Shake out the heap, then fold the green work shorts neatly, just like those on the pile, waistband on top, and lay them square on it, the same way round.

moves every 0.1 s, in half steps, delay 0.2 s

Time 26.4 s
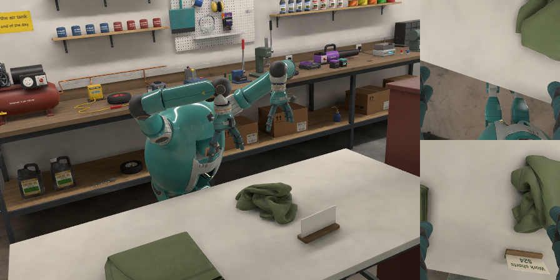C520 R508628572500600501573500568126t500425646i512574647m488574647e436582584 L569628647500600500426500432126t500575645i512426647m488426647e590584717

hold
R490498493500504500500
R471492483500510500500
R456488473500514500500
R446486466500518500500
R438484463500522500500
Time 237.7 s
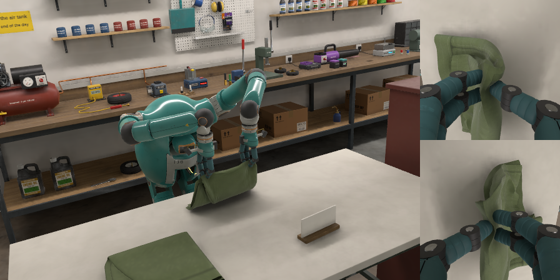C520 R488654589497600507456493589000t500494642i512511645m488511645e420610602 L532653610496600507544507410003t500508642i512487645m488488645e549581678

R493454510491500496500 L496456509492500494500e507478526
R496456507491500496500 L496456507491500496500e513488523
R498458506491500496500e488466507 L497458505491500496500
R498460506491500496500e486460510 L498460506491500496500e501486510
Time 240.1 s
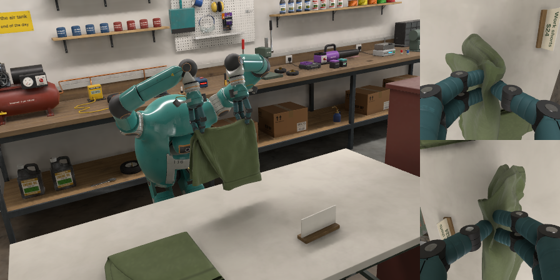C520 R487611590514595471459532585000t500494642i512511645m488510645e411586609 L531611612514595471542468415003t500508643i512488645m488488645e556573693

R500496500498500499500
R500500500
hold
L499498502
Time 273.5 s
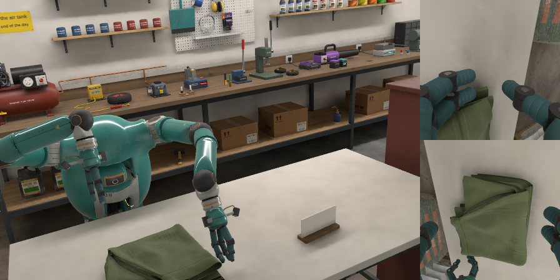C520 R411630503515594469459534584118t500432645i512567647m488567647e332597528 L503678489523585453537447423024t500520643i512478645m488479645e486616590

L493500493
L493500493
L493500493
L493500493
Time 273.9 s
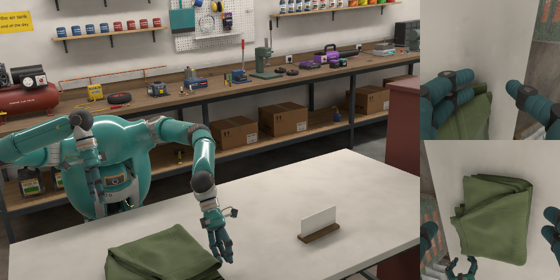C520 R411630503515594469459534584118t500432645i512567647m488567647e332597528 L502678487523585453537447423035t500527645i512475646m488475646e484616589

L493500493
L493500493
L491500492
L491502492
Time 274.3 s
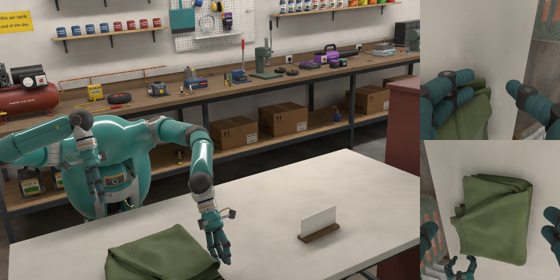C520 R411630503515594469459534584118t500432645i512567647m488567647e332597528 L500678486523585453537447423035t500527645i512475646m488474646e482617587

L492502490m500499500
L494500491
hold
hold
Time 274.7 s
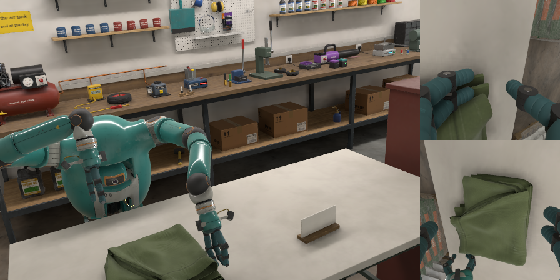C520 R412630504515594469459534584118t500432645i512567647m488567647e332597528 L499678484523585453537447423035t500527645i512475646m488475646e480618586

Lm500498501
hold
L498500499
L502492501498500499500m500497501
L504482505
L504476505497502501500
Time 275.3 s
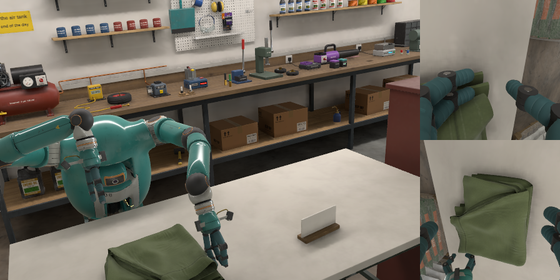C520 R411630503515594469459534584118t500432645i512567647m488567647e332597528 L498678484523585453537447423035t500527645i512475646m488475647e480617586

L499474504496504499500m500500499
L496472502497504498500m500501499
L489470498498504499500
L483468493498506499500m500501500
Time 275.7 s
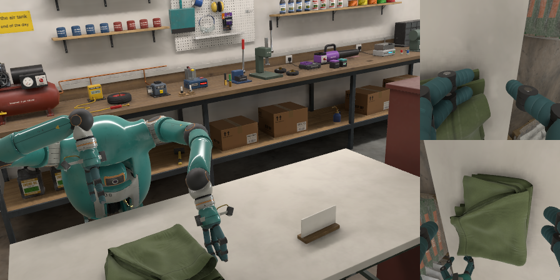C520 R411630503515594469459534584118t500432645i512567647m488567647e332597528 L498673485523584450535445424036t500527645i512475646m488473647e483613588

L477470492498506499500
L473476489497506498500
L470484487496506499500
L468494486497508501500
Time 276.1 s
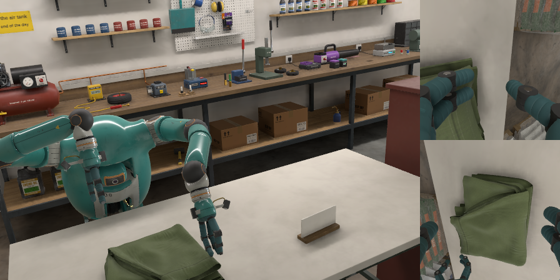C520 R411630503515594469459534584118t500432645i512567647m488567647e332597528 L494666483522583448531444423035t500527645i512475646m488474646e482610588

L463500483498510499500
L457504481497510498500
L452504478496510499500
L453506476496510499500
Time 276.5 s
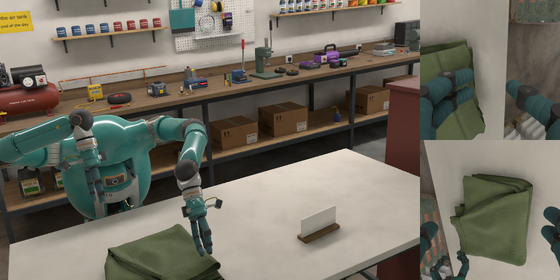C520 R411630503515594469459534584118t500432645i512567647m488567647e332597528 L486665480519581445526442423035t500527645i512475646m488474646e479610586

L453508476496510499500
L458508479497512498500
L466508482498510499500
L474510485497508501500
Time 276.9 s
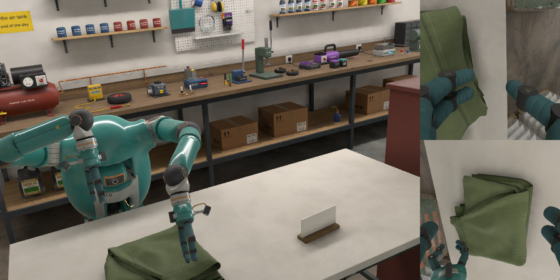C520 R411630503515594469459534584118t500432645i512567647m488567647e332597528 L476666475515579441519439423035t500527645i512475646m488474646e474613583

L481512489
L485516490500504500500
L487520491500506500500
L490520493500506500500
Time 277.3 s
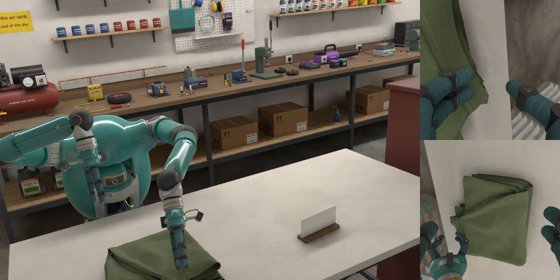C520 R412630503515594469459534584118t500432645i512567647m488567647e332597528 L471668472512579439515438423035t500527645i512475646m488474646e471615581

L492518494500504500500
L493518496
L497518498
L496516499
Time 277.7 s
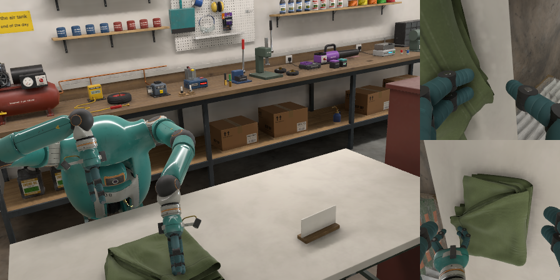C520 R411630503515594469459534584118t500432645i512567647m488567647e332597528 L468673470510579439512438422035t500527645i512475646m488474646e469619580

L496514499
L495510497
L492506494
L490506493m500498501
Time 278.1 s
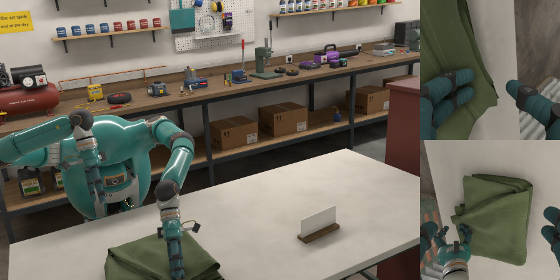C520 R412630504515594469459534584118t500432645i512567647m488567647e332597528 L468675470510579439512438422034t500527645i512475646m488475646e469620579

L488504492i500498501
L487504494
L487504494i500497501
L488504492m500497501
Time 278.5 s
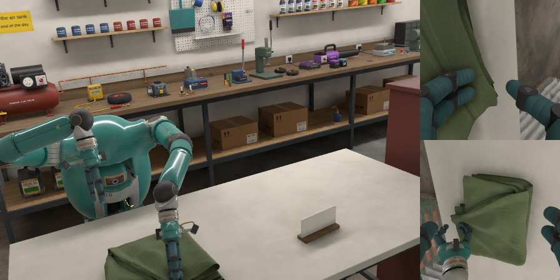C520 R412630504515594469459534584118t500432645i512567647m488567647e332597528 L466676469510579439512438422034t500527645i512476646m488475646e466621578

L487504491
L487506491i500497501m500497501
L488506492i500496501
hold
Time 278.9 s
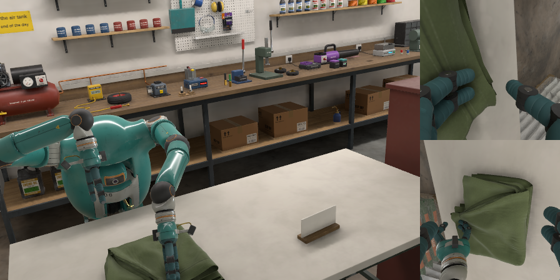C520 R411630504515594469459534584118t500432645i512567647m488567647e332597528 L464675468510579439512438422034t500527645i512475647m488475647e463622577

Li500496500
Lm500497500
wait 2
Lm500497501
Li500496501
hold
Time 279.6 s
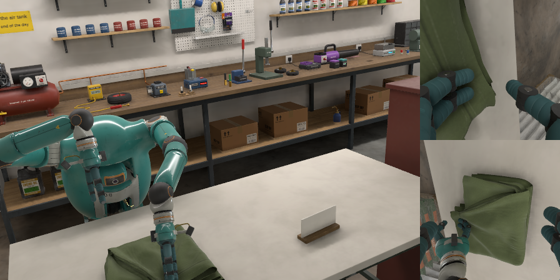C520 R411630504515594469459534584118t500432645i512567647m488567647e332597528 L463675467510579439512438422035t500527645i512474646m488474646e462622577

hold
L496500499
L496492499
L496486499
L499480502t500503501i500495501m500496501
L501472503i500497500m500496500
L501468506t500505500m500496499
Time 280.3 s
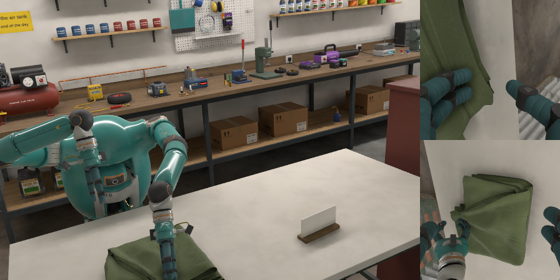C520 R411630503515594469459534584118t500432645i512567647m488567647e332597528 L463674467510579439512438422037t500527645i512472647m488472647e463621577

L502464508t500503500m500499499
L502460511t500504500i500498500m500498500
L500462514t500503500
L501462517t500504500i500497500m500497500
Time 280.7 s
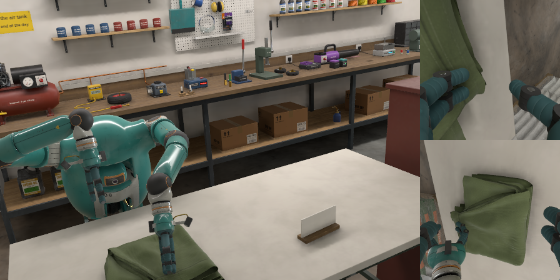C520 R411630503515594469459534584118t500432645i512567647m488567647e332597528 L463666469510579439512438422045t500531646i512469647m488469647e466615579

L503464521504498501500t500504500i500496500m500496500
L503466524506494502500
L504470529506494502500t500504500i500495500m500496500
L506470538506494502500
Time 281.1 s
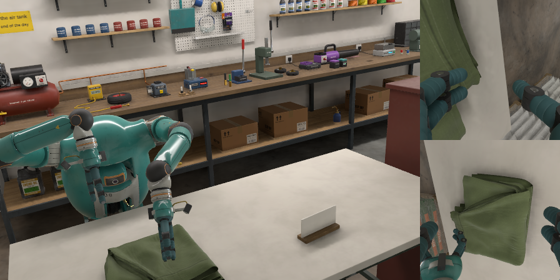C520 R411630503515594469459534584118t500432645i512567647m488567647e332597528 L463658473510580440514440421053t500536646i512466647m488465647e470608582

Re500500500 L507470543508492503500t500505500i500495500m500495500e522458524
L509468544508492503500
L509470547509494501500t500506500i500495500m500494500
L510474550509494501500t500504500m500496500
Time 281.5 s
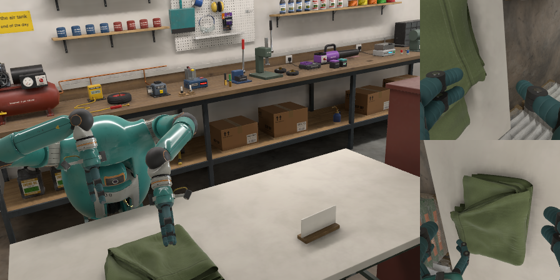C520 R412629503515594469459534584118t500432645i512567647m488567647e332597528 L465651481512583445519443420061t500540646i512461647m488461647e475599587

L509472552506494502500t500506500i500494500m500494500
L509474552506494502500t500504500i500496500m500496500
L507476550508492503500t500505500i500494500m500494500
L505478547508492503500t500504500
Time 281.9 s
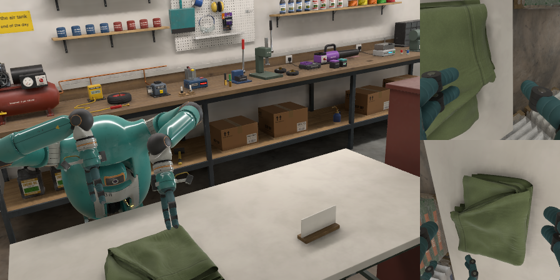C520 R411630503515594469459534584118t500432645i512567647m488567647e332597528 L467645493514585449523448418073t500546646i512456647m488456647e481593594

L504478544508494503500t500505500i500495500m500495500
L503480543506496502500t500504500
L501480542506496502500t500505500i500495500m500495500
L501480542506494502500
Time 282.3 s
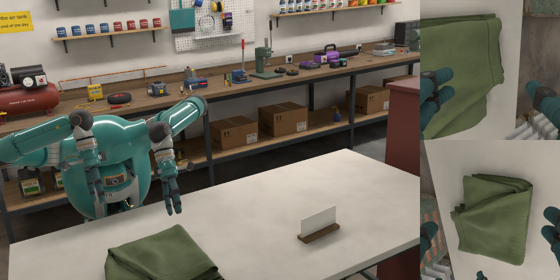C520 R411630503515594469459534584118t500432645i512567647m488567647e332597527 L468640503515588455528452417083t500551646i512450647m488450647e485588601

L501480542506494502500t500505500i500494500m500495500
L501482542508496503500t500503500i500497500
L501482542507494504500t500505500i500495500m500495500
L498484542505494503500i500497499
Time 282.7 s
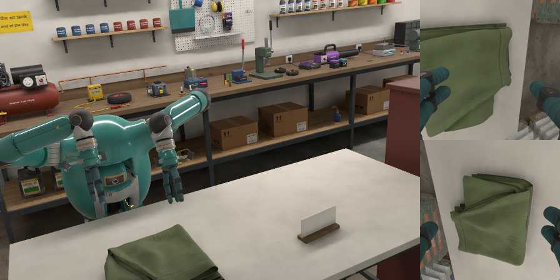C520 R411630503515594469459534584118t500432645i512567647m488567647e332597528 L468635513516590459532456416093t500556646i512445647m488445647e488584606

L498484542506496502500t500506499i500494499m500494499
L498486542506496502500t500503500i500497500m500497500e505482525
L497486541506494502500t500505500i500494500m500494500
L497486541506494502500t500502500i500498500m500498500
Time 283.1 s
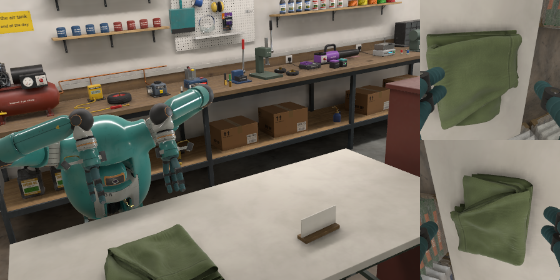C520 R411630503515594469459534584118t500432645i512567647m488567647e332597527 L468632522515592463536460415104t500561645i512440647m488440647e490581612

L497488541506496502500t500505500i500495500m500495500
L499490538505496503500t500504500
L499494523503496502500
hold
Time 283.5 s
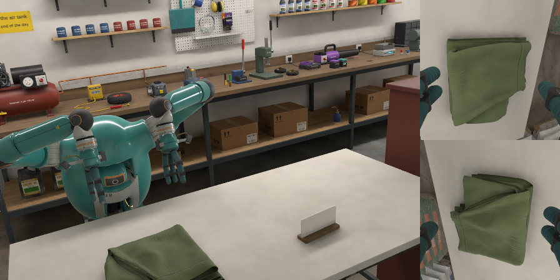C520 R411630503515594469459534584118t500432645i512567647m488567647e332597527 L467629531515593468540464415113t500566646i512435647m488435647e492579617

hold
L498500499
hold
hold
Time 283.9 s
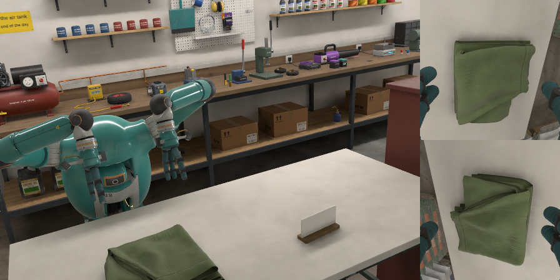C520 R411630503515594469459534584118t500432645i512567647m488567647e332597527 L467629533515594469541465416118t500568646i512433647m488433647e492579618

hold
hold
hold
hold
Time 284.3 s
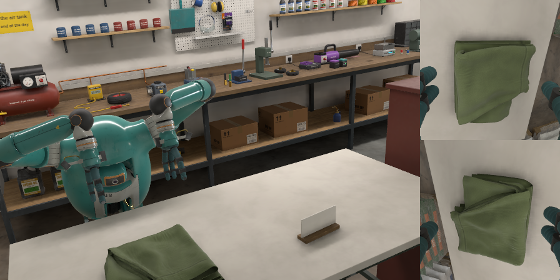C520 R411630503515594469459534584118t500432645i512567647m488567647e332597527 L467629533515594469541465416118t500568646i512433647m488433647e492579618

hold
hold
hold
hold
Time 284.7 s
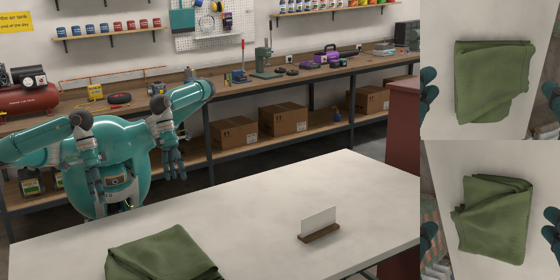C520 R411630503515594469459534584118t500432645i512567647m488567647e332597527 L467629533515594469541465416118t500568646i512433647m488433647e492579618

done
